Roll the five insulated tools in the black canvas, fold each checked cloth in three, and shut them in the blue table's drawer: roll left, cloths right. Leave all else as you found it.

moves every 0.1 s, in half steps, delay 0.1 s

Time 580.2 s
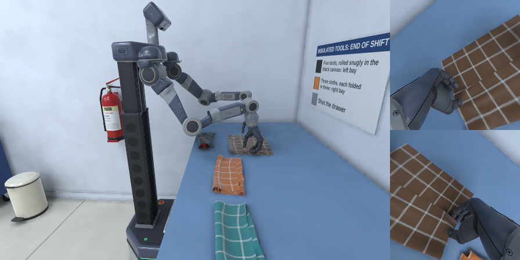C518 R568609508458589515589544490026t515526624i521567625m504568625r487568622l473570609e491571486 L579609569456590494410457509027t515474624i521432625m504432625r488432622l472429610e514558622

R528494497497500476500t500498500m500502500l500502500 L525492491497500476500t500502500i500498500l500498500
R528492499498500478500 L523492491498500478500r500499500
R530490499498500478500t500498500i500501500r500501500 L525492491498500478500m500499500
R530494499498500478500 L525492489498500478500r500499500
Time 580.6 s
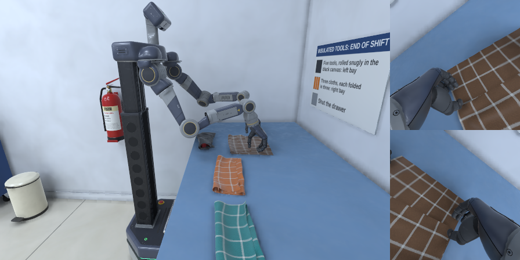C518 R575608507475596513596527490031t515524624i521570625m504570625r487570622l473573609e489573486 L585608567473596493404474510031t515476624i521430625m504430625r487430622l472428610e512560623

R530496497498502480500 L525496489498500480500
R530496497496502484500 L527498487500502484500
R532498499493504487500 L527498487502504486500
R532500499493504487500 L529498487504504485500e515488490
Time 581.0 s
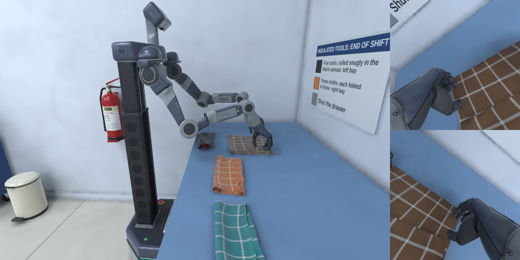C518 R583608507488599511599513489033t514523624i521570625m504571625r487571622l473573609e488573486 L592608565487599492401488511032t515476624i521430625m504429625r487429622l472427610e512561622

R530500499493504489500 L529500487505504487500e517486490
R526500499493504491500 L525500489505504489500
R522500500495502490500 L519500492503504490500
R514500501497502492500 L513500493501504492500
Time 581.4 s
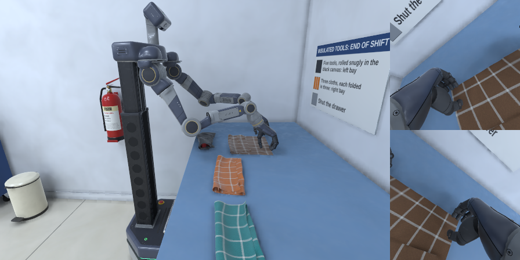C518 R590608506497600505599504485033t514523624i521570625m504571625r487571622l473573609e491572487 L599608562496600496401496514032t515476624i521430625m504429625r487429622l472427610e515559620

R508500499498502496500 L508500495502502496500
R504500500 L504500498
L500500500500500498500
L498498500
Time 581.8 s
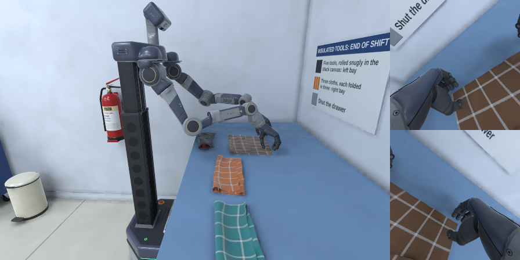C518 R593608506500600504599501484033t514523624i521570625m504571625r487571622l473573609e492571487 L602608561499600497401500516032t515476624i521430625m504429625r487429622l472427610e516558618

hold
hold
R498496500
Re505504493 L498496500e506504499
Re507514493 Le506512501
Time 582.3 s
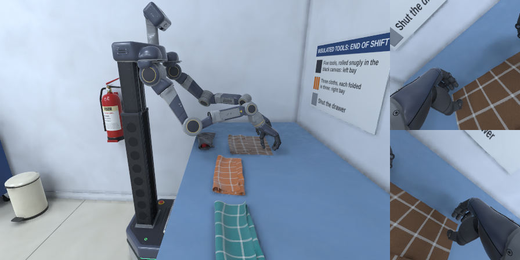C518 R593608506500600504599501484033t514523624i521570625m504571625r487571622l473573609e492571487 L602608561500600497401500516032t515476624i521430625m504429625r487429622l472427610e515559618

Re508520495 Le508518501
Re510524497 Le508520503
Re510526499 Le510522503
Re512528499 Le510524501
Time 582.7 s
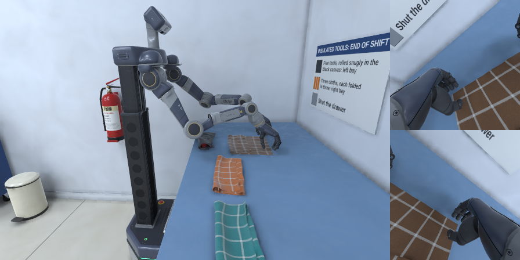C518 R593608506500600504599500484033t514523624i521570625m504571625r487571622l473573609e493576486 L602608561500600497401501516032t515476624i521430625m504429625r487429622l472427610e516563619

Re514528497 Le510524501
Re514528497 Le512524501
Re514528499 Le512524501
Re514524499 L498498500e510522501
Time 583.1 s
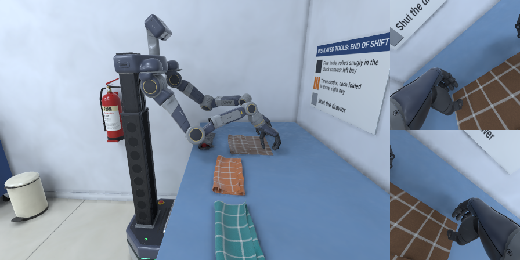C518 R593608506500600504599500484033t514523624i521570625m504571625r487571622l473573609e495582486 L602608561500600497401500516032t515476624i521430625m504429625r487429622l472427610e518568620

R498498500e512520499 Le510518499
R498500500e510516499 L498500500e508514499
Re508512499 Le506510499
R498500500
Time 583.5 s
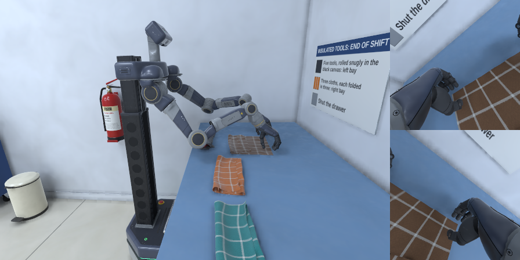C518 R593608506500600504599501484033t514523624i521570625m504571625r487571622l473573609e498587485 L602608561500600497401500516032t515476624i521430625m504429625r487429622l472427610e520573621

hold
hold
hold
R500510500498500498500 L496512500
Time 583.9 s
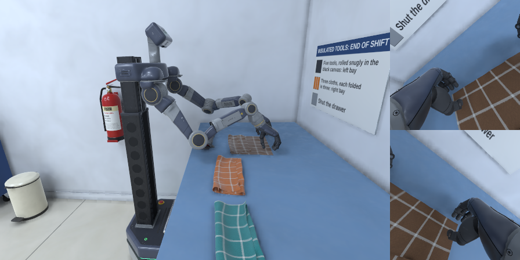C518 R593608506500600504599501484033t514523624i521570625m504571625r487571622l473573609e498588485 L602608561500600497401500516032t515476624i521430625m504429625r487429622l472427610e520574621

R500522500 L496522498
R500522500 L498524500
R500518500 L498518500500500500500
R498514500 L498514500
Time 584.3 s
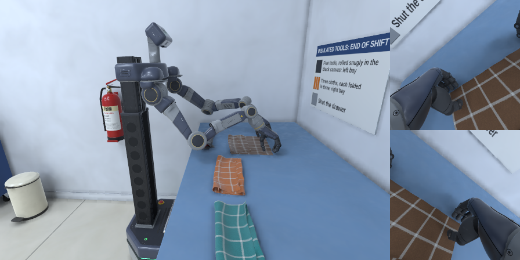C518 R594612506501600503599500484033t514523624i521570625m504571625r487571622l473573609e497589486 L602613561500600497401500516032t515476624i521430625m504429625r487429622l472427610e519575621

R496510500 L498510498
R498504498
Lt501501501
hold
